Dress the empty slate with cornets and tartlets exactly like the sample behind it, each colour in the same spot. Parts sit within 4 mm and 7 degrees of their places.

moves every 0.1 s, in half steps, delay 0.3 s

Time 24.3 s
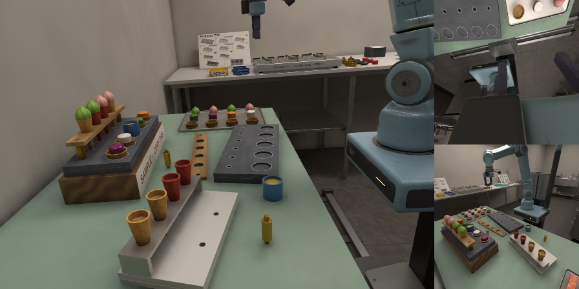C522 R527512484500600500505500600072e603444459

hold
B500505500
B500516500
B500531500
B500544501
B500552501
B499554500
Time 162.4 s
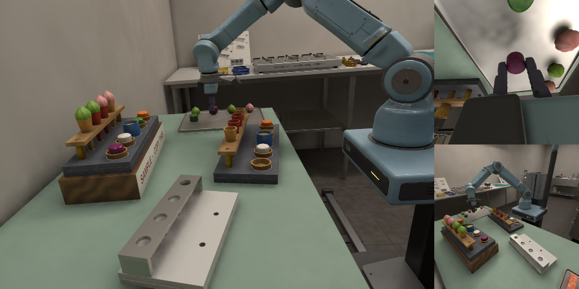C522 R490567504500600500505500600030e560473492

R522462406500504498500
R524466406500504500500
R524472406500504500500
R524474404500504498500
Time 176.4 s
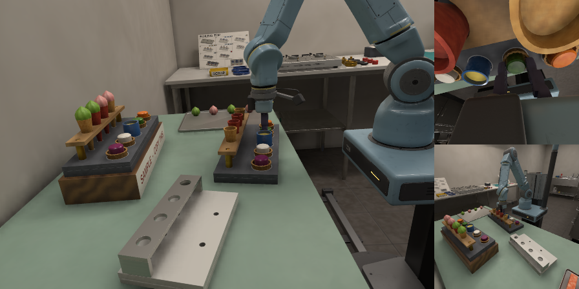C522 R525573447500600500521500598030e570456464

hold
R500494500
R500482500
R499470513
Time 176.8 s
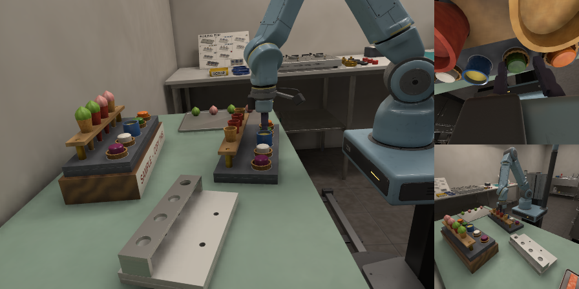C522 R525572447500600500521500598041e570456464

R498460535
R499462562500498500500
R499472582500494500500
R500484595500494500500
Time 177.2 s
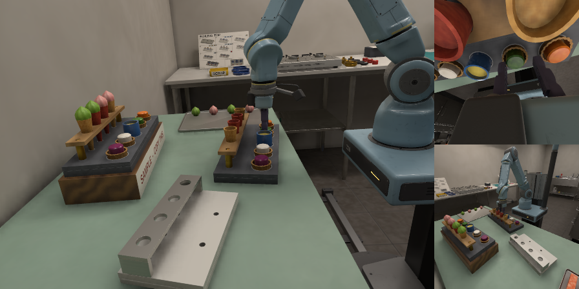C522 R525568449500600500521500598041e576453466

R500492601500494500500
R499498599500494500500
R497502599500492500500e509512553
R497506599500492500500e507514556
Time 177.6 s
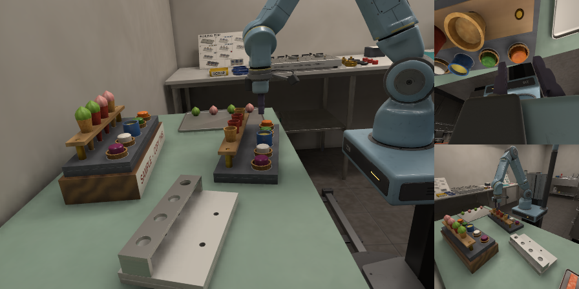C522 R525562468500600500517500598041e582452474

R500508601500494500500e505518554
R499510599500494502500
R499512597500494502500
R499514597502494500500
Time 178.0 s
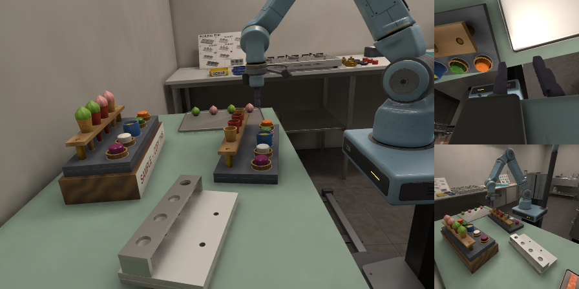C522 R525563490500600500511500599041e583455486

R498514595502494500500
R500514584500496500500
R499514572500498500500
R499512554500498500500
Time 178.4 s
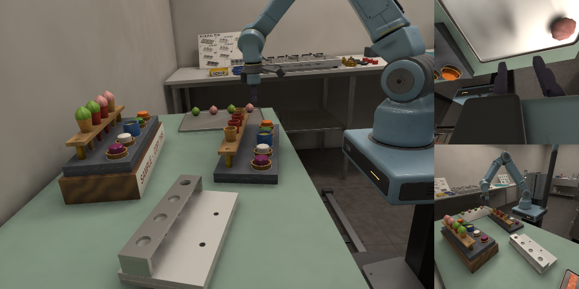C522 R526566512500600500507500600041e584461496

R500508535
R500506518
hold
hold
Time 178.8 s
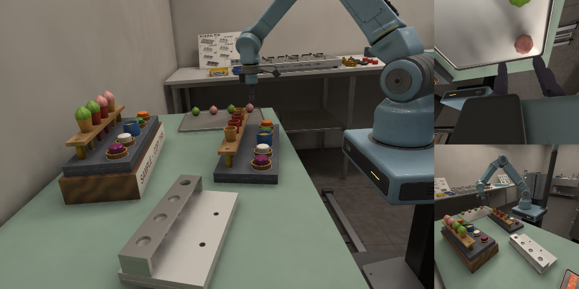C522 R526568526500600499504501600041e583465503

hold
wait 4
R496504501
R492512502
R492524502
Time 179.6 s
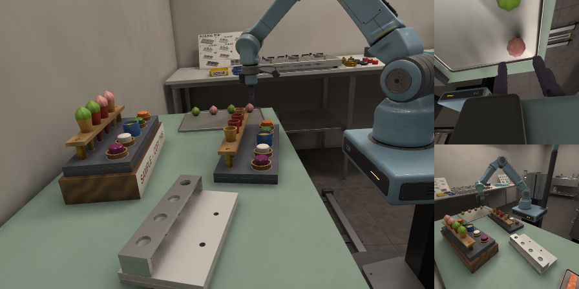C522 R526569527500600500505500600041e583466504

R494534501
R494534501
R497530503
R499520502e497512511
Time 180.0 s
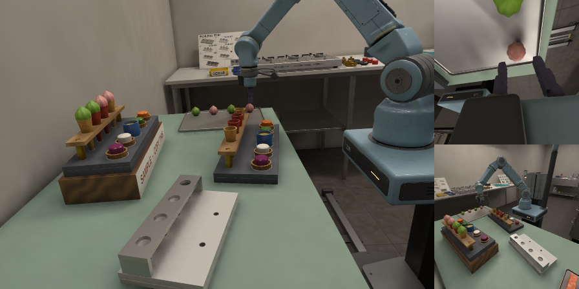C522 R524573528500600500505500600041e581468506

R498510500
R500504500
hold
hold
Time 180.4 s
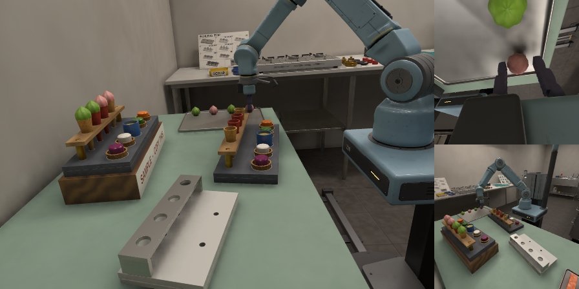C522 R523578528500600500505500600041e579471508

hold
R500500500500500500488
hold
hold
hold
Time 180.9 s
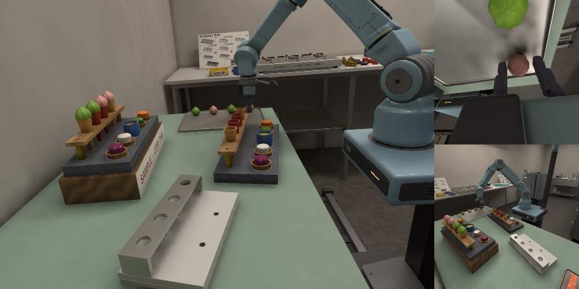C522 R523578528500600500505500600041e579471508

hold
R500500500500500500497
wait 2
R500488498
R498474490
R493460463
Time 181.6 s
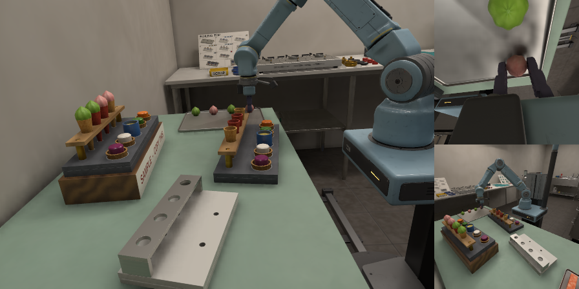C522 R523578528500600500505500600031e579471508

R488452435500502500500
R484448415500504500500
R482454408500506500500
R480456402500506500500
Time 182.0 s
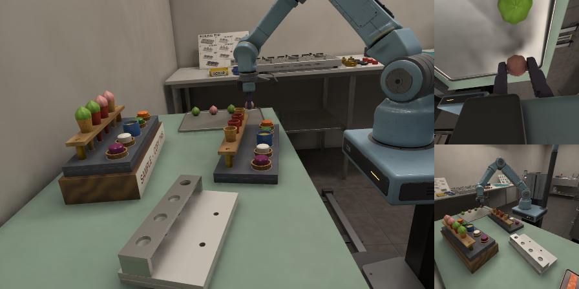C522 R523573525500600500505500600031e580468504

R479458398500506500500
R482464399500506500500e498478451
R479466398500506498500
R480468400500506498500
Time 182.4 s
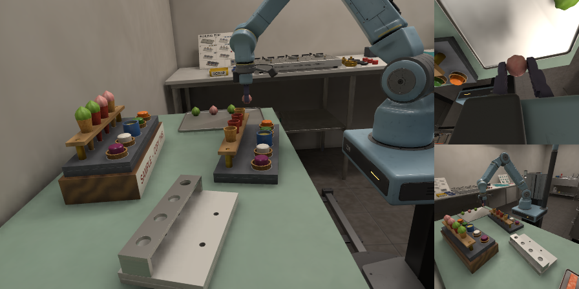C522 R519563505500600500509500600031e580460491

R481472398500506500500
R481474396498506500500
R480476394498506500500
R478482394500506500500
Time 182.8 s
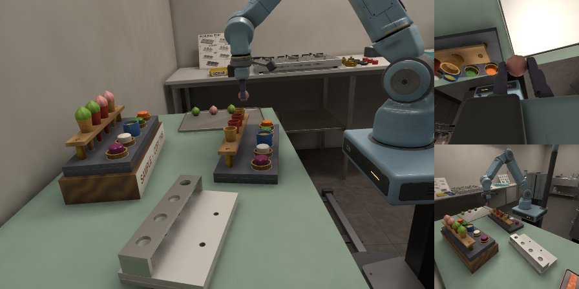C522 R513554480500600500514500599031e579454477

R479490398500506500500
R483500412
R486508425500502500500e472512480
R490514451500502500500e477512489
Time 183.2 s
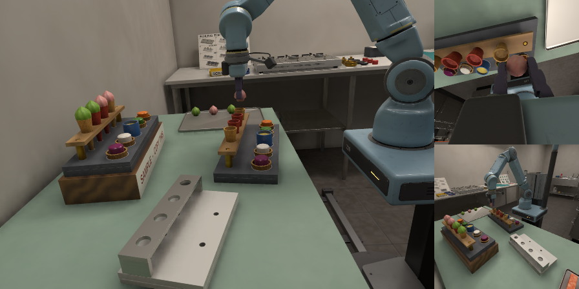C522 R509550456500600500519500598031e575454467

R493516473
R500510490
R501502498
R500500500
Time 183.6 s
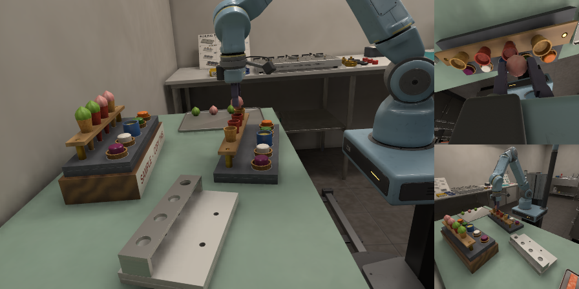C522 R506551443500600500521500598031e571456464

hold
hold
hold
hold
R498506500
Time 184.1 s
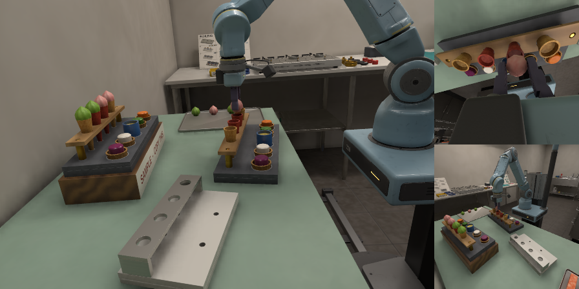C522 R506552441500600500521500598031e570456463

R498512500
R498514500
R500514500
R500514500
R500514500
hold
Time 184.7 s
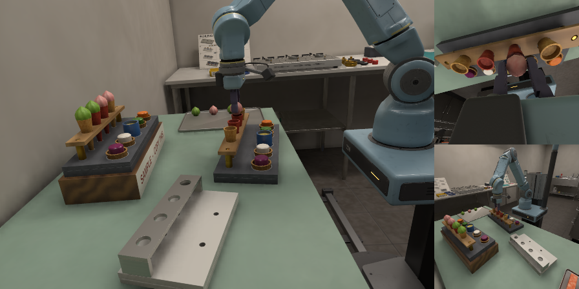C522 R505555442500600500521500598031e568457463

hold
R500502500500500500507
hold
hold
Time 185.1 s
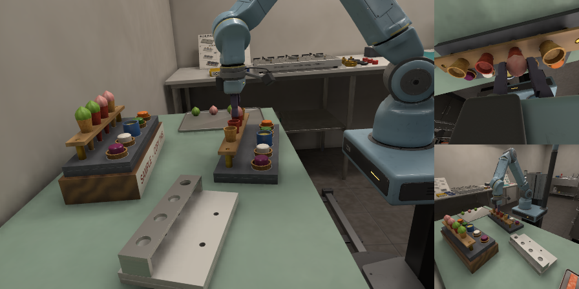C522 R505557442500600500521500598031e567458463

hold
R500498500
R500484498
R499470496
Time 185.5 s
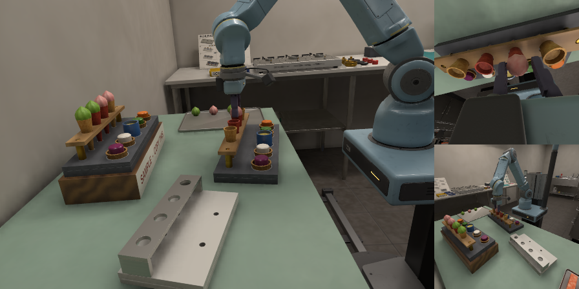C522 R505557442500600500521500598038e567458463

R500458500
R500454508
R500464533
R500480560500498500500
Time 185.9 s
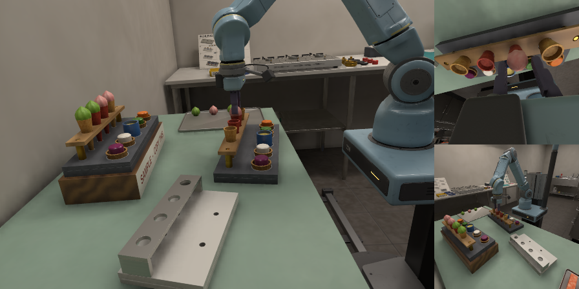C522 R505553441500600500521500598038e570456463

R502500584500496500500
R502512600500494500500
R501520607500494500500
R502524609500494500500e501514555
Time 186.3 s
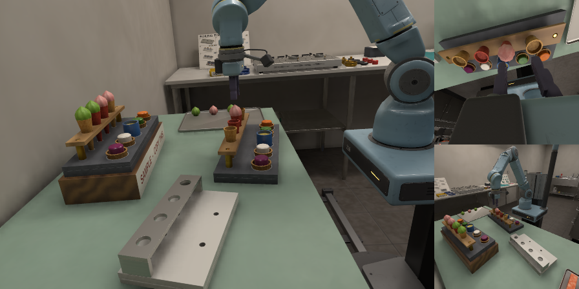C522 R505546451500600500520500598038e574454467

R503528606500494500500
R500530603500494500500
R500530601500494500500
R501532605500494500500
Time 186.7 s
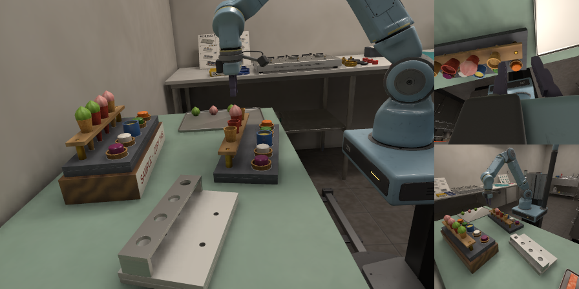C522 R506550471500600500516500599038e575456475

R503534604500494500500
R502534602500494500500
R502534600500494502500
R501534598500494502500e498538558
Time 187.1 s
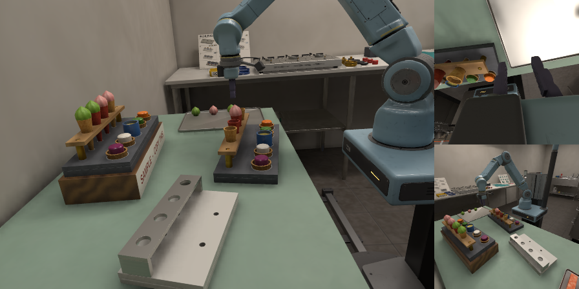C522 R507557494500600500511500599038e574461486

R500530586502496500500e498536552
R501526574502498500500
R501516547
R501510531
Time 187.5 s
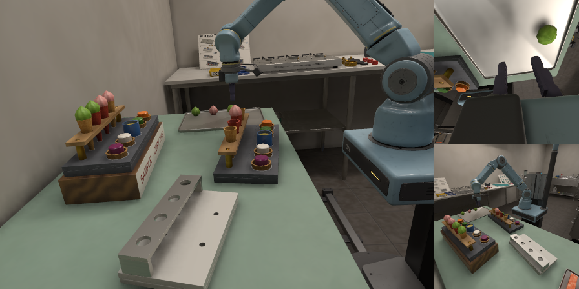C522 R507564516500600499506501600038e573468499

hold
R501502504500500500500
hold
hold
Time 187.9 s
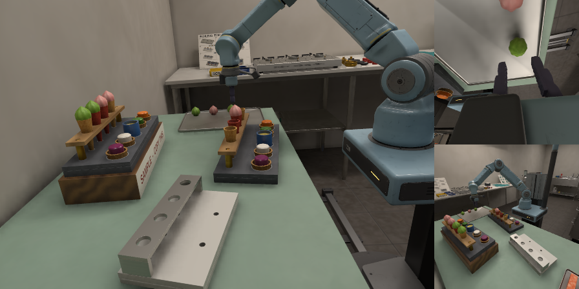C522 R508568528500600500505500600038e573473505

hold
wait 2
R496506499500500500503
R492512500
R492524500
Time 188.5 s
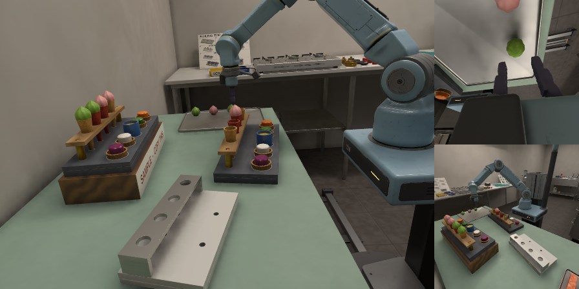C522 R508569528500600500505500600038e573474506

R494534501
R496534501
R497528503
R499520502
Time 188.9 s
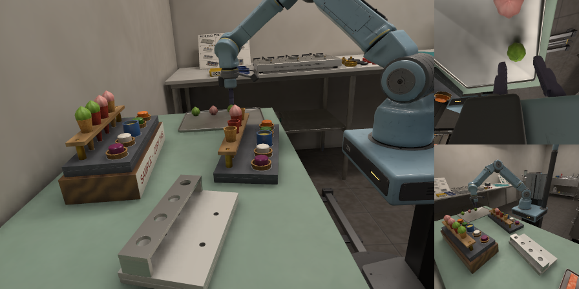C522 R507573528500600500505500600041e570477507

R499512502
R498504500
hold
R500500500
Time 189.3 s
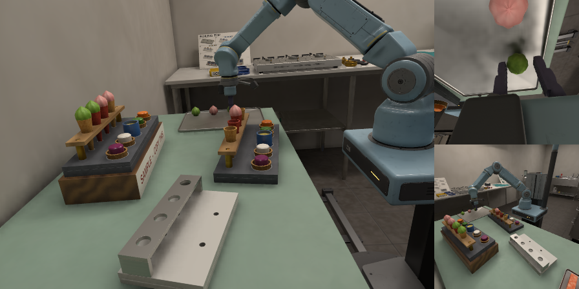C522 R506578529500600500505500600041e568479508

hold
R500500500500500500488
hold
hold
hold
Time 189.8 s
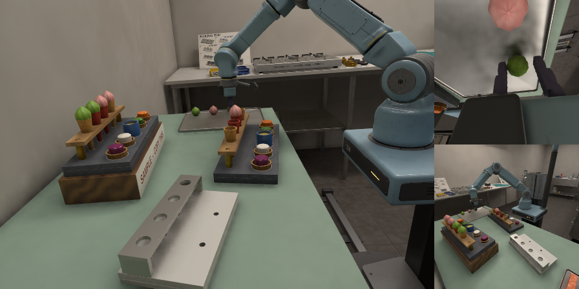C522 R506578529500600500505500600041e568479508

hold
R500500500500500500497
R500500500500500500497
hold
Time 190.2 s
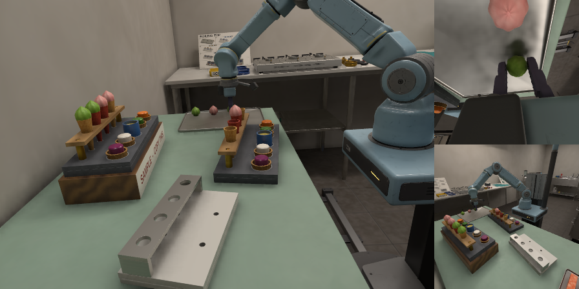C522 R506578529500600500505500600032e568479508

hold
R501488498
R500474490
R498460467
R498454441
